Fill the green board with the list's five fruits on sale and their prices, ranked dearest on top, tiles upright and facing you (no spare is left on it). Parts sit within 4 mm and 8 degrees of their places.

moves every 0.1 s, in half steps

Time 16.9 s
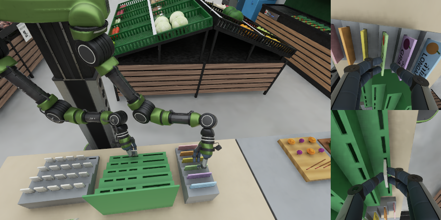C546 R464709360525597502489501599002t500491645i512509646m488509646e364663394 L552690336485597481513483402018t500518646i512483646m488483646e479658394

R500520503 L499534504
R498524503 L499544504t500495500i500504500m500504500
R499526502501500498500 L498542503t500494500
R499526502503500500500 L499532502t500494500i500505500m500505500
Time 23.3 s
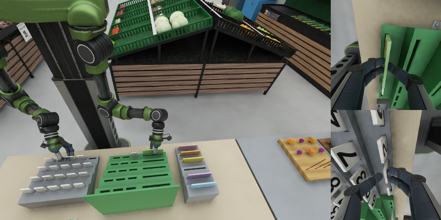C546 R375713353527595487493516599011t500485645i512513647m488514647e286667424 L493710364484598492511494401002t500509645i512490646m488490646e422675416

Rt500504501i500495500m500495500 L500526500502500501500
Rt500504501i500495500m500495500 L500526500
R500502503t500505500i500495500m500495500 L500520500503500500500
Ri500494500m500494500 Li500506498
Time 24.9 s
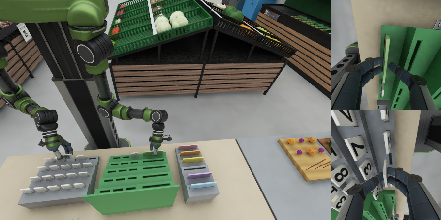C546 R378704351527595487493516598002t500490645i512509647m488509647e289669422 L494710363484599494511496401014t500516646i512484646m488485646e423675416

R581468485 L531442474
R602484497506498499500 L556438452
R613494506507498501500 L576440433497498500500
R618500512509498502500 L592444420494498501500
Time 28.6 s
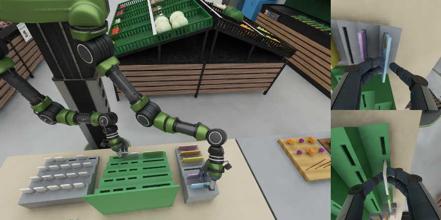C546 R451712359526596498490505599002t500490646i512509647m488509647e351670396 L554687310485597481513483402014t500515646i512485646m488485646e486648381

R497518500 L498518503t500495500i500504500m500504500
R497508500 Lt500495500i500504500m500504500
Lt500495500i500504500m500504500
Lt500495500i500504500m500504500
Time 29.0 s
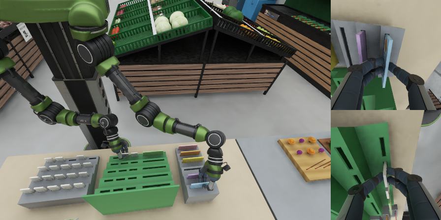C546 R451714359527596499491504600002t500490646i512509647m488509647e351669396 L554689311485597481513483402005t500510646i512489647m488489647e486649381

Lt500498499i500501500m500501500
Lt500496497i500503498m500503498
Lt500493496i500505497m500506497
Lt500491496i500506497
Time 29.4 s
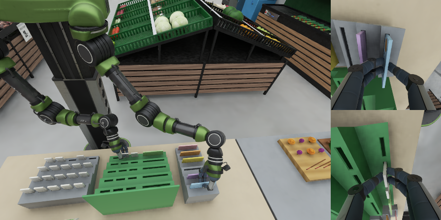C546 R451714359527596499491504600002t500490646i512509647m488509647e351669396 L554689311485597481513483402003t500509645i512490646m488490646e486649381

L498496499t500492497
hold
Lm500506498
L499498502
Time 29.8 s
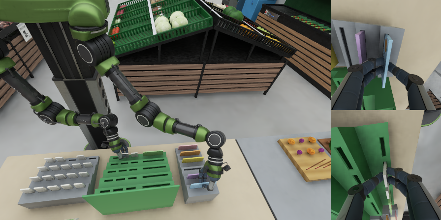C546 R451714359527596499491504600002t500490646i512509647m488509647e351669396 L554689310485597481513483402002t500509645i512489646m488490646e486649381

hold
hold
Rt500503498i500496498m500496498 L498488503
R496500502t500501500i500499500m500499500 L496478502
R496496502t500498500i500502500m500502500 L495458503
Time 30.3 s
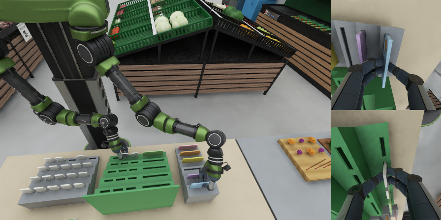C546 R451714359527596499491504600002t500490645i512509647m488509647e351670396 L554689310485597481513483402002t500509645i512489646m488490646e486649381

R496490502t500497500i500503500m500503500 L488444508
R499480502t500496500i500504500m500504500 L466440524
R497468500t500494500i500507500m500507500 L436446541502500501500
R487456494 L410456561504500501500
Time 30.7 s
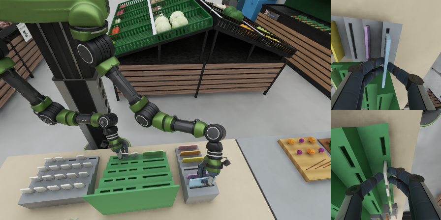C546 R451712359526596499491503600011t500485646i512513647m488513647e351669396 L550680313485597481513483402002t500508645i512489646m488489646e483651382

R470446483i500504500m500504500 L394466572507500501500
R443448465498500499500 L388482577509502502500
R420452446496500499500 L386498578512502502500
R403458433493500499500 L388514577513504503500
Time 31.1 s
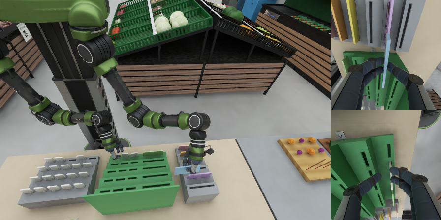C546 R446705355527596499491504600018t500482646i512517647m488517647e346671395 L535676323485598484513486402002t500508645i512489646m488489646e471662389

R397460428490502500500 L389528575513504503500
R394462428489502501500 L389542572513504503500
R392462427489502501500 L391552569513502503500
R392464427489502501500 L394558569512502502500
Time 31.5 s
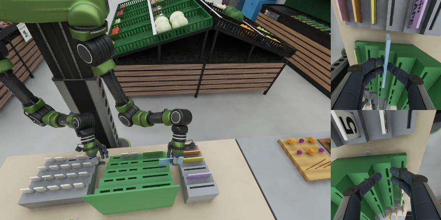C546 R427697341527596493492510599018t500482646i512517647m488517647e336674396 L515682337484598492511494401002t500508645i512489646m488489646e456670397

R395466429490502500500 L396560566509502502500
R405472437 L407558559506502502500
R418478445494502501500 L423554549
R442492461 L447546534t500494497m500507497
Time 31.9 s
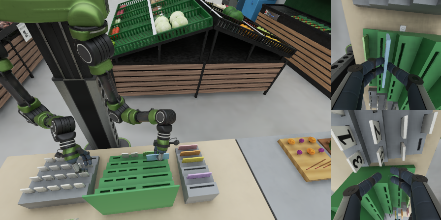C546 R411692330527596489493514599018t500482646i512517647m488517647e328675397 L499692347483599496510498401002t500508645i512489646m488489646e440675407

R463504476497500500500 L470536522502500501500
R480512489 L486526512
R491512495 L495516503
R497508500 L498510503
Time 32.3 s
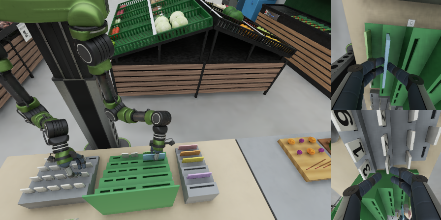C546 R406693326527596488493515599018t500482646i512517647m488517647e325675398 L495697349483598497510499401002t500508645i512489646m488490646e435675410

hold
L498500503
hold
hold
R498508503 L497502500
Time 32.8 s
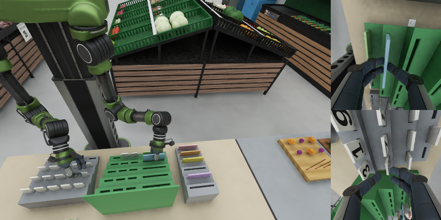C546 R406694326527596488493515599018t500482646i512517647m488517647e325675398 L495698349483598497510499401002t500508645i512489646m488490646e434675410

R499518504498500499500 L497508500497500500500
R499536504 L496518502
R499546502t500505500i500495500m500495500 L496522502
R499544502t500506500i500494500m500494500 L497526500500500500500
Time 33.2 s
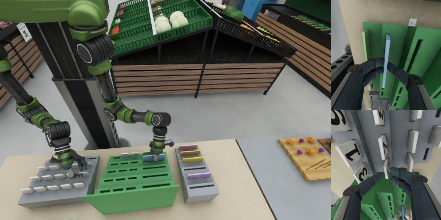C546 R406699326527595487493515599017t500483646i512516647m488517647e324675400 L495700349482598496510498401002t500508645i512489646m488490646e433675411

R497534500t500506500i500494500m500494500 L498524499503500500500
Rt500506500i500494500m500494500 L498518499
Rt500506500i500494500m500494500
Rt500504500i500494500m500494500
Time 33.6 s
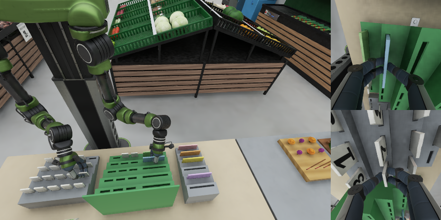C546 R406703326527595487493515599004t500489646i512510647m488510647e323675400 L495704349482598497510499401002t500508645i512489646m488490646e433675411

Rt500503498i500497498m500497498
Rt500507496i500495497m500496497
Rt500511494i500494496m500494496
R499500502t500510496
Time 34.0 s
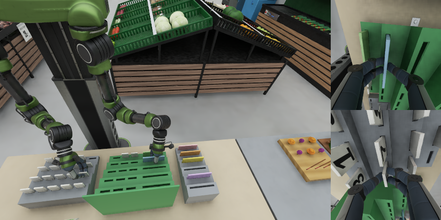C546 R406703326527595487493515599002t500490646i512509647m488509647e323675400 L495704349483598497510499401002t500508645i512489646m488490646e433675411

Rt500508496i500493497
R499500502m500493497
hold
hold
R499494502 L499496502t500497499i500503499m500504499
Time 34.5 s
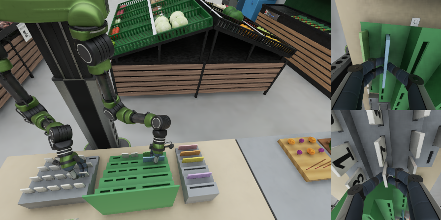C546 R406704326527595487493515599002t500490645i512509646m488509646e323675400 L495704349483598497510499401002t500508645i512489646m488490646e433675411

R499486502 Lt500501500i500501500m500501500
R499476502 L499492502t500501500i500498500m500498500
R500466503 L499486502t500502500i500497500m500497500
R505462509 L499476502t500503500i500496500m500496500
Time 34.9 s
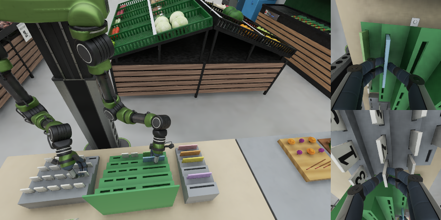C546 R407701326527595487493515599002t500490645i512509646m488509646e323675400 L495703349482598497510499401006t500510645i512488646m488488646e433675411

R515462520 L500466503t500506500i500495500m500495500
R530474539503500500500 L514458508t500506500i500497500m500497500
R548484556504500501500 L532456518t500505500m500498500
R560494569507498501500 L563464533497498500500m500499500
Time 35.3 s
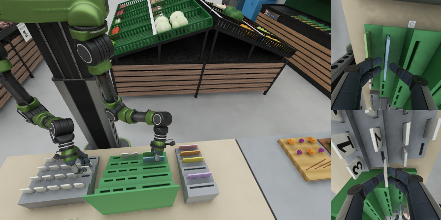C546 R411696331527595488493514599002t500491645i512509646m488509646e326675399 L497697350483598497510499401016t500517645i512484646m488484646e436675409

R567500574510498500500 L592478548494498501500i500499500
R570504576513496500500 L612496559490498500500
R570508576514496501500 L619506562487498497500
R569518573514496501500 L621514563485498496500
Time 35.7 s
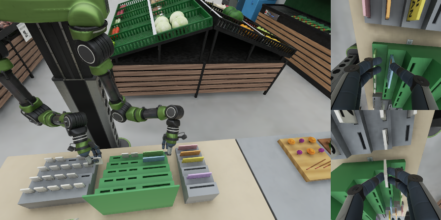C546 R423696344527596494491508599002t500491645i512509646m488509646e332674397 L514695358482598492511494401018t500518645i512483646m488483646e446674407

R569528568513496500500 L621516563485498496500
R563538558510496500500 L618518564485498496500
R555540549507498501500 L617520562487498497500
R544536538 L606520556491498498500
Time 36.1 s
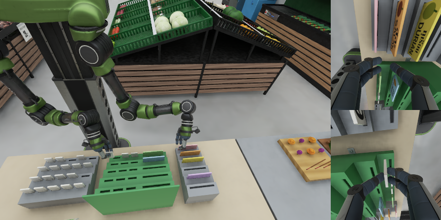C546 R434702354526597501489502599002t500491645i512509646m488509646e338673397 L534699368484597484512486402018t500518645i512483646m488483646e459670408

R530530527 L592520548494498498500
R518524517 L562520534
R508518509 L537522522
R502514504 L514520511
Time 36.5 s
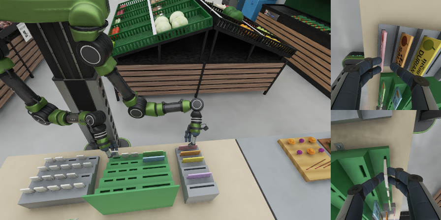C546 R438707358526597502489501599002t500491645i512509646m488509646e341673397 L547703375484597481513483402018t500518645i512483646m488483646e468667410

R498510503 L506514505
hold
L499502502
hold
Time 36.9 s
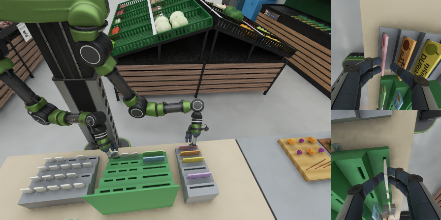C546 R438708358526597502489501599002t500491645i512509646m488509646e340673397 L548705375485597481513483402018t500518645i512483646m488483646e469666410

hold
R497504500500498500500t500507498i500492497 L496508502
R496512499 L496520502
R496520499 L496536502
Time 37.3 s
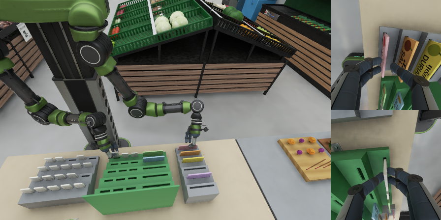C546 R438709358526597502488501599002t500491645i512509646m488509646e340673397 L548707375485597481513483402018t500518645i512483646m488483646e468667410

R497524500 L499544502t500497500i500504500m500504500
R497526500502500501500 L499542502t500496500m500505500
R498524499504500501500 L499532502i500504500
R498518499 L497518500t500496500i500504500m500505500
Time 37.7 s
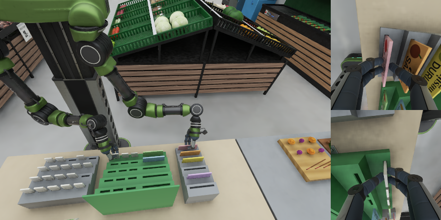C546 R438714357525597503488500599002t500491645i512509647m488509646e340673397 L548714375485597481513483402010t500514645i512487646m488488647e468667410

Lt500496500i500504500m500505500
Lt500496500i500504500m500505500
Lt500496500i500505500m500505500
Lt500501500i500505500m500500499
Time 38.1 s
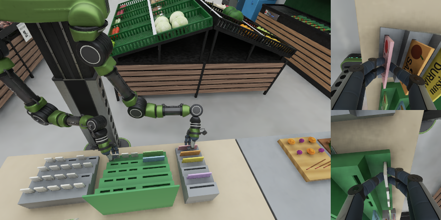C546 R438714357525597504488499599002t500491645i512509647m488509646e340673397 L548714375485597481513483402004t500512646i512490647m488491647e467667410

Lt500498499i500501499m500502499
Rt500504499i500496499m500496499 L499496502t500494497i500502498m500505498
R499498502t500499500i500500501m500499500 L499490502t500490496i500504497m500507497
R499494502t500498500i500501500m500501500 L499480502i500506497m500507497
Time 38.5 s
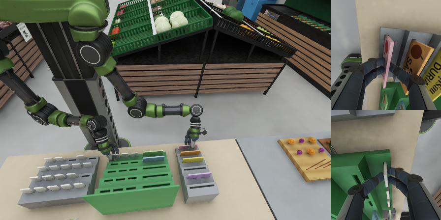C546 R438714357525597504488499599004t500490646i512510647m488510647e340673397 L548714375485597481513483402003t500510645i512491646m488491647e467667410

R499492502t500497500i500503500m500503500 L499470502i500506498
R499482502t500497499i500504499m500504499 L494458501t500493497m500508497
R499472502t500494500i500506500m500506500 L487442494
R488460498i500505500 L472432488
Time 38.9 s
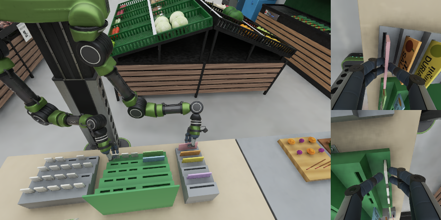C546 R438711357525597504488499599013t500485645i512515647m488515646e340673397 L547707374485597481513483402002t500510645i512491646m488492647e467667410

R471450492 L456426478
R442448479 L442428469502500501500
R414454467498500499500t500499500 L435430463503500502500
R388464457496500499500 L432436456504502501500
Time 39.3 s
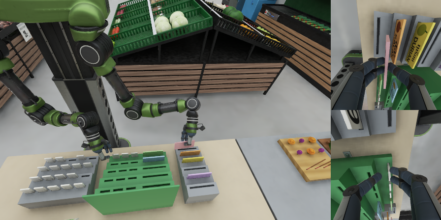C546 R429704353526597503488500599018t500482645i512517647m488517647e336674397 L538695369485597482513484402002t500510645i512491646m488492647e463669409

R378470451494502501500 L429444451506502502500
R373472450493502499500 L427450447507502501500
R372474449493502499500 L425460443509502502500
R371476450490502500500 L426466439509502502500
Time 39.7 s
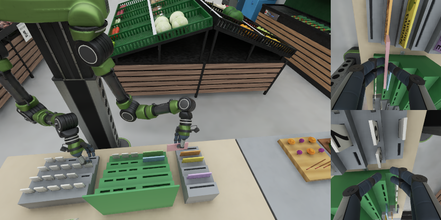C546 R408699344526596500489503599018t500482645i512517647m488517647e322675401 L526687360484598487512489401002t500510645i512491646m488492647e458670406

R371476450490504500500 L423472436509502502500
R372478452490504500500 L422478435509502502500
R372478452490504500500 L420484436510502500500
R372478449490504500500 L420488436510502500500
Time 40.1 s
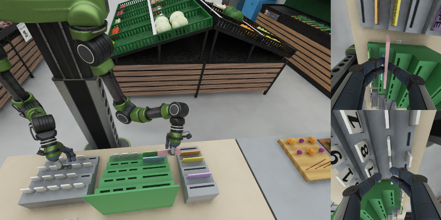C546 R387695335527596494491509599018t500482645i512517647m488517647e312675409 L514684349484598493511495401002t500510645i512491646m488492647e453672403

R372478449490504500500 L419494438509502502500
R372480449490502500500 L422496440
R371482450490502500500 L428502445504500501500
R378484454 L440506457
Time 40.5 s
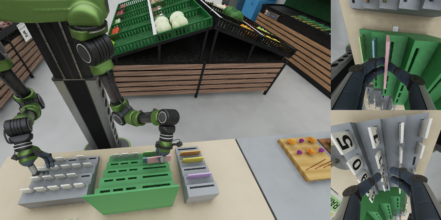C546 R366692326528595489492514599018t500482645i512517647m488517647e309674418 L501684339483599497510499401002t500510645i512491646m488492647e448672401

R390490458 L455510469
R412498466 L472514480
R439508477 L485516490
R466514488 L491514495
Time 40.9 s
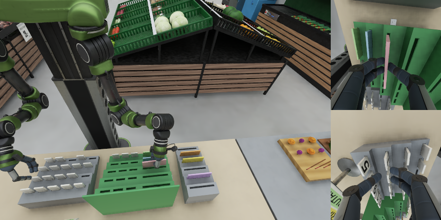C546 R352692320528595488493515599018t500482645i512517647m488517647e313674422 L496686335483599497511499401002t500510645i512491646m488492647e445673401

R485516496 L496510499
R494512501 L499506502
hold
hold
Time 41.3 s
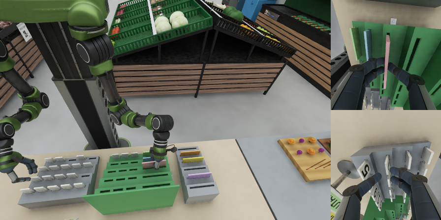C546 R351694320527595488493515599018t500482645i512517647m488517647e313673423 L496688335483599497511499401002t500510645i512491646m488492647e444673401

hold
R499510502 L500506503497504500500
R499520502497502500500 L502514504496506502500
R499536502 L502522504496506502500
R498546503t500504500i500495500m500496500 L500526503
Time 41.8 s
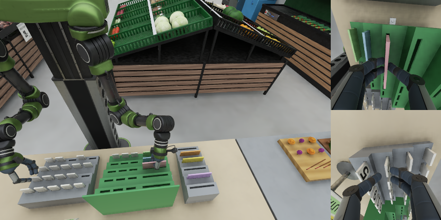C546 R351696320527595487493515599018t500482645i512517647m488517647e313673424 L497689335482598496508498400002t500510645i512491646m488492647e444673402

R499544502t500505500i500494500m500495500 L499526502502502501500t500494498i500507497
R499534502t500505500i500494500m500495500 L497526500503502500500
R499520502t500505500i500494500m500494500 L498518499
Rt500505500i500494500m500495500 L497510500503500500500
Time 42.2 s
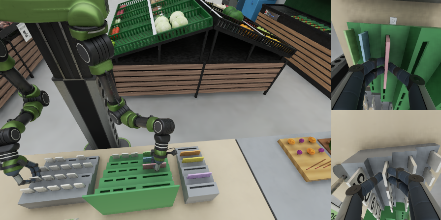C546 R351703320527595487493516599008t500487645i512511647m488512647e312673426 L497694335482598497507498400002t500510645i512491646m488492647e443674402

Rt500505500i500494500m500494500
Rt500502499i500498499m500498499
Rt500505497i500496497m500497498
Rt500508496i500494497m500495497
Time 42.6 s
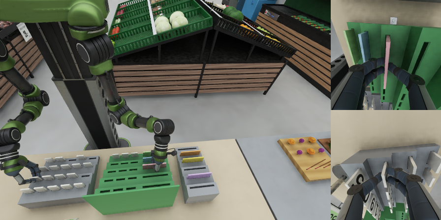C546 R351704320527595487494516599003t500489646i512509647m488509647e312672426 L497694335482598498507499400002t500510645i512491646m488492647e443674402

R499494502t500509496i500493497m500494497 L499500502t500497499i500503499m500503499
R499486502 L500498503t500501500i500500501m500501500
R500468500 L500496503t500502500i500498500m500498500
R502450497 L500494503t500503500i500497500m500497500
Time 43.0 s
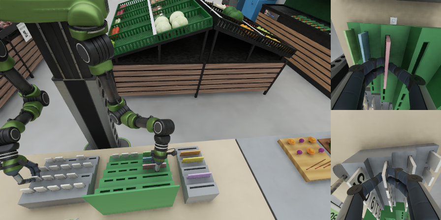C546 R351702320527595487494516599002t500490645i512509647m488509646e312673426 L497694335482598498507499400004t500512645i512490647m488491647e443674402

R519434489 L499490502t500503500i500496500m500496500
R545428479 L499486502t500505500i500495500m500493500
R576432481503500500500 L499480502i500495500
R602444497 L499474502
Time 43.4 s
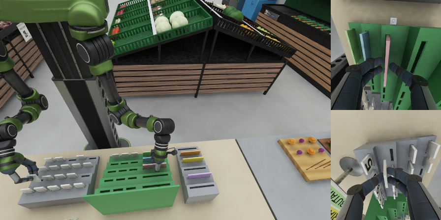C546 R355692318527595486494516599002t500490645i512509647m488509646e314674417 L497693335482598498507499400013t500516645i512486647m488486647e444673402

R619458518504498501500 L504466501
R625472536504498501500 L514460501
R629480544506498499500 L532460498498500499500
R629488547506498499500 L555466492
